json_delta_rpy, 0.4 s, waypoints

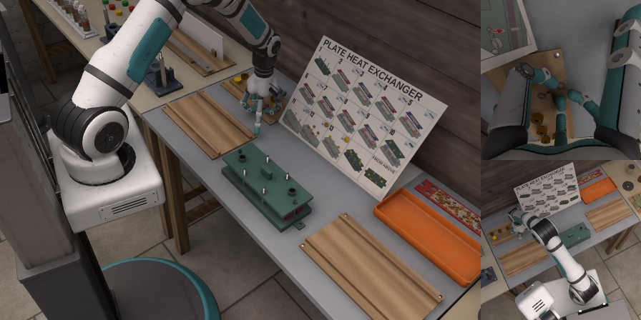R 591 248 16, 0 0 -100, -62 78 0, 23, tips 0 -20 132, 110 -36 131, 11 16 133, -11 16 133, -111 -36 131. Base. Camera 50 -701 886, 31 63 -71, 90 -43 2

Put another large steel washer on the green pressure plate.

{"arm": {"position": {"x": 0.2, "y": 0.4, "z": -8.9}, "rotation": {"roll": 0.0, "pitch": -0.1, "yaw": 0.0}, "grip": 0.13, "thumb": {"thumb_x": 0.0, "thumb_y": 1.1, "thumb_z": -0.1}, "index": {"index_x": 2.9, "index_y": -0.8, "index_z": -3.0}, "middle": {"middle_x": -1.0, "middle_y": -2.0, "middle_z": 0.0}, "ring": {"ring_x": 1.1, "ring_y": -2.0, "ring_z": -0.1}, "little": {"little_x": -2.5, "little_y": -0.7, "little_z": -2.5}}}
